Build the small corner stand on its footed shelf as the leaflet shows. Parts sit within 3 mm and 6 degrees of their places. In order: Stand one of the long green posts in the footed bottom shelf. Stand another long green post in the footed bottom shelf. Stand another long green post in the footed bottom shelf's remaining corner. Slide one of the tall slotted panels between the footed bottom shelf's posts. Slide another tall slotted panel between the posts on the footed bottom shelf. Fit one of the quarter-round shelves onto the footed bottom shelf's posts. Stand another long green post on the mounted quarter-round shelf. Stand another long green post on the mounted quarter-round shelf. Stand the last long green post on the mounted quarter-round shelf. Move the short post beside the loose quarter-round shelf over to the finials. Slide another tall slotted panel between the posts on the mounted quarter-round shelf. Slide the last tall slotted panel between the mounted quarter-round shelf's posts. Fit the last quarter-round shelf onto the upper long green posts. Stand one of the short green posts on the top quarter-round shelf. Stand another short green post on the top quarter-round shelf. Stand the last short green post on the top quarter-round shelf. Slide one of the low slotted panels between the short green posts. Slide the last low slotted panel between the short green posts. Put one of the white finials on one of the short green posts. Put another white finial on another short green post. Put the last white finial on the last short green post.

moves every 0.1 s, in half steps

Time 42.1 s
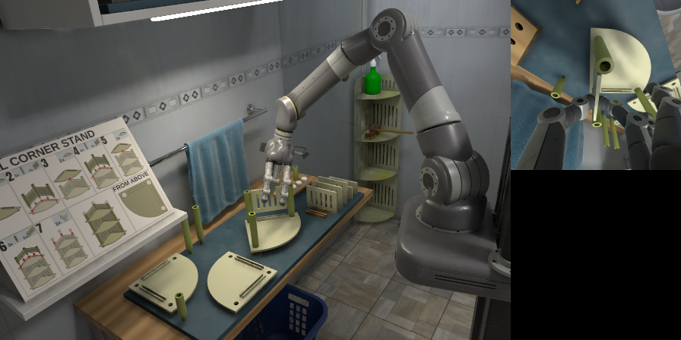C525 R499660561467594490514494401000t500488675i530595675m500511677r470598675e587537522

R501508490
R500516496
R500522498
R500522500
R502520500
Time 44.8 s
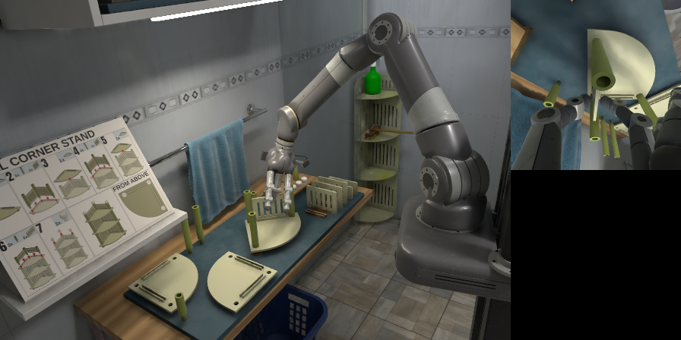C525 R499667560467594489514494401014t500480676i530624657m500518678r470623659e586540525

Rr500502498
R500496500
R500476500r500502498
R504452500
R519434506500508500500
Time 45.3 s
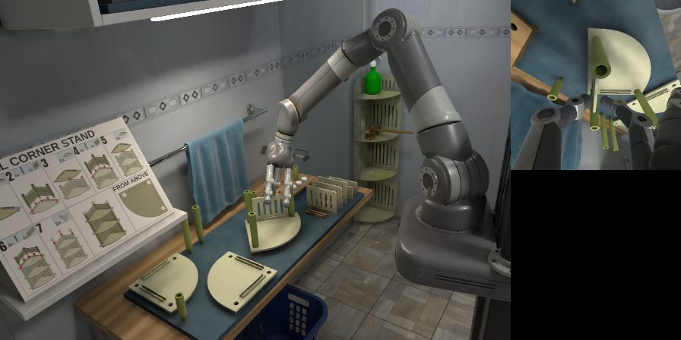C525 R500660560466594490513494401015t500480676i530624657m500518678r470623659e588538522

R537432513500518500500
R558444521502526500500
R573462526502532500500
R579476529502534500500
R579484531502534498500
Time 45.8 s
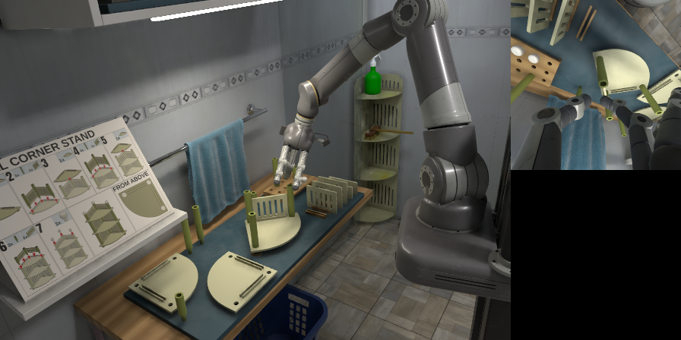C525 R518648567465594501485496401015t500480676i530624657m500518678r470623659e597527509

R581490531502536498500
R581496529502536500500
R581508529502536498500
R577522529504534498500
R564544524504534498500
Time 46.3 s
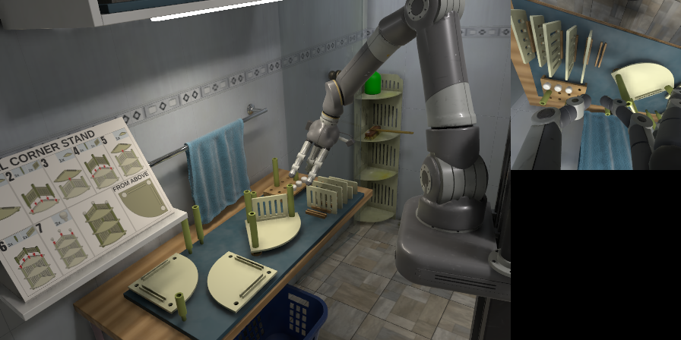C525 R539651575469594515453499412015t500480676i530624657m500518678r470623659e602523500

R552560517502534498500
R531566511502526498500
R512560505502514498500
R504538500502506498500
hold
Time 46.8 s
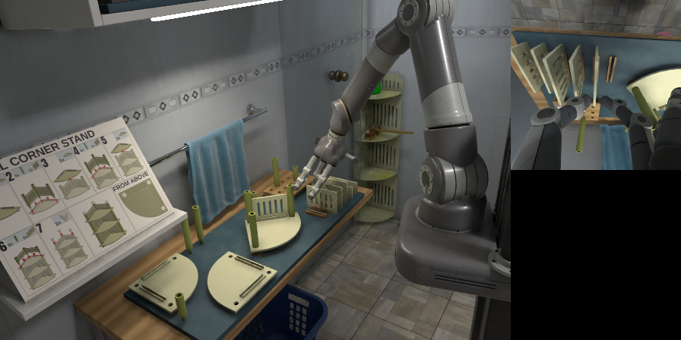C525 R545664578473594521439500421015t500480676i530624657m500518678r470623659e600526507

hold
R500500500500500500500
R500500500
R500502500
R500520498
